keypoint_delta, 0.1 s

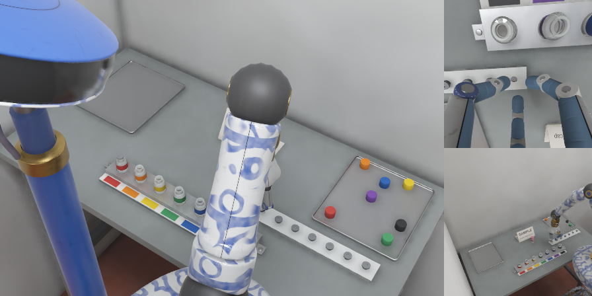R 79 1068 856, 0 100 0, -37 0 93, 26, tips 0 -21 146, 18 10 146, -18 10 146. Base. Camera 1134, 0 72 69, 100 0 0

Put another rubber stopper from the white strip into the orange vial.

R537509484501500496498500505t500500500i500500500m500500500 B500500500
